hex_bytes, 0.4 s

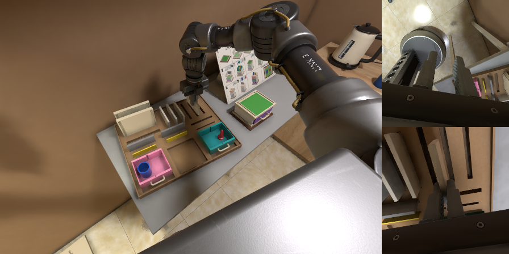R 14 547 562, 0 100 0, 87 0 49, 7. L -496 294 80, 0 100 0, 9 0 100, 26. Base. Camera 641, 0 79 61, 100 0 0

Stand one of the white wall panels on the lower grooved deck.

534B926DA7FA80E764FFF800800800800800800C3E800800800
